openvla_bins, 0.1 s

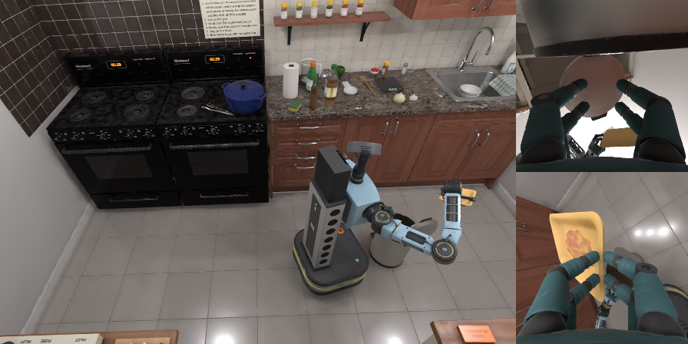R 1021 158 1498, 55 38 75, -38 91 -19, 2, tips 19 -10 130, 19 8 130, -19 8 130, -19 -10 131. L 898 309 1962, 61 59 -53, 79 -50 35, 37, tips 19 27 131, 19 -27 131, -19 -26 131, -19 27 131. Base. Camera 2035, -4 -71 -70

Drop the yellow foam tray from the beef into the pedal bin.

128 128 128 128 128 128 0 128 128 128 128 128 128 128 128 128 128 128 128 128 128 128 128 128 128 87 128 128 128 128 128 128 128 128 128 128 128 128 128 128 128
